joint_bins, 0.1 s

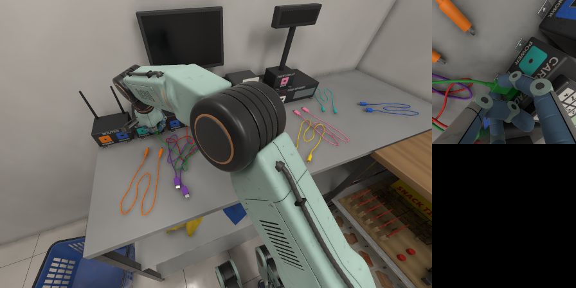R joints -25 30 64 -19 56 31, 646 230 42, 36 -3 -93, 93 2 36, 25, tips 0 29 102, 13 -9 141, -15 -8 141. Torso joints 48. Base. Head -21 47. Camera 88 182 491, 64 -24 -73, -35 -94 0

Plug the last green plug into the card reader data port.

128 128 129 127 127 128 17 128 128 128 128 128 128 128 128 128 128 128 128 128 128 128
